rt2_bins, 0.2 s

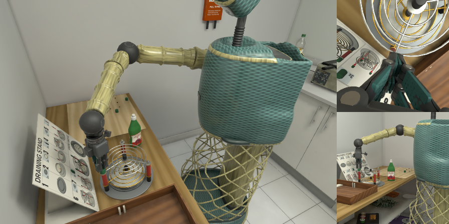R 672 333 173, 0 1 -100, -74 68 0, 0. Base. Camera 443 948 845, -7 -84 -55, -100 7 2

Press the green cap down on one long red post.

0 128 127 149 127 128 128 182 128 128 128
